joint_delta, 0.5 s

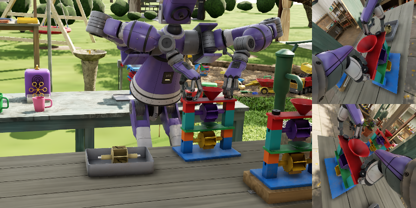R joints 149 46 -118 116 86 -43 32, 509 -80 249, 0 0 -100, 75 66 0, 32, tips 15 23 125, 24 70 125, 6 70 125, -10 40 66. L joints 147 50 -116 116 90 -43 22, 506 99 249, 0 0 -100, -70 71 0, 32, tips 15 -23 124, 24 -70 125, 6 -70 125, -10 -40 66. Torso joints 383. Base. Camera 2097 -772 665, -91 32 -25, 32 95 4

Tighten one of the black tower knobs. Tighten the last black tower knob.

R479510520474580508351487t499503500i500490500m500489500r500500500 L496501503496511501479485t500493500i500510500m500506500r500500500 B500500500
